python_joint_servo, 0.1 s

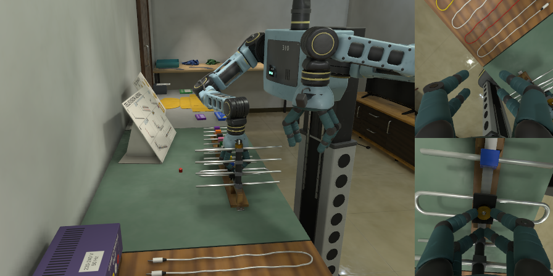R joints 53 12 -88 106 -126 95 101, 302 36 88, -1 -2 -100, -99 17 1, 17, tips 19 -16 130, 19 17 131, -19 5 126, -19 -5 126. L joints 95 109 -82 133 -82 101 -31, 294 409 311, 0 0 -100, 56 -83 0, 50, tips 19 33 131, 19 -33 131, -19 -33 131, -19 33 131. Torso joints 743. Base. Camera 775 1015 579, -33 -88 -33, -93 36 -1
right.servo_j([0.921, 0.212, -1.537, 1.845, -2.204, 1.652, 1.769])
right.gripper.move(0.017)
right.move_thumb(0.019, -0.016, 0.130)
right.move_index(0.019, 0.017, 0.131)
right.move_middle(-0.019, 0.005, 0.126)
right.move_ring(-0.019, -0.005, 0.126)
left.servo_j([1.663, 1.899, -1.423, 2.314, -1.436, 1.758, -0.549])
left.gripper.move(0.050)
left.move_thumb(0.019, 0.033, 0.131)
left.move_index(0.019, -0.033, 0.131)
left.move_middle(-0.019, -0.033, 0.131)
left.move_ring(-0.019, 0.033, 0.131)
torso.move(0.743)
base.move(0.000, 0.000, 0.000)

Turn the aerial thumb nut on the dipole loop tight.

right.servo_j([0.813, 0.226, -1.419, 1.834, -2.279, 1.714, 2.340])
right.gripper.move(0.002)
right.move_thumb(0.019, 0.002, 0.122)
right.move_index(0.019, -0.012, 0.116)
right.move_middle(-0.019, -0.011, 0.117)
right.move_ring(-0.019, 0.011, 0.117)
left.servo_j([1.663, 1.900, -1.424, 2.314, -1.435, 1.759, -0.550])
